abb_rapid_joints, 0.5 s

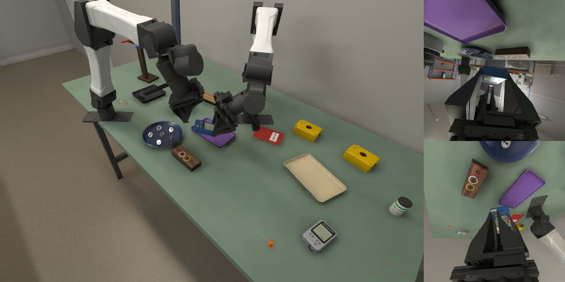R joints 59 18 79 63 77 -27, 251 52 941, -2 40 -92, -100 2 3, 11. L joints 11 -23 138 48 37 -69, 242 151 892, 1 -82 -58, 100 2 -1, 49. Camera 814 137 1371, -73 1 -68, -1 100 2
T_ROB_R: MoveAbsJ [59.0,18.2,79.1,62.8,77.3,-27.0], vmax, fine, tool0;
T_ROB_R: g_MoveTo 10.9;
T_ROB_L: MoveAbsJ [11.1,-23.2,138.4,48.5,36.9,-69.3], vmax, fine, tool0;
T_ROB_L: g_MoveTo 49.2;

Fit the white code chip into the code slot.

T_ROB_R: MoveAbsJ [59.1,18.2,82.0,59.4,77.4,-26.3], vmax, fine, tool0;
T_ROB_R: g_MoveTo 0.9;
T_ROB_L: g_MoveTo 39.2;
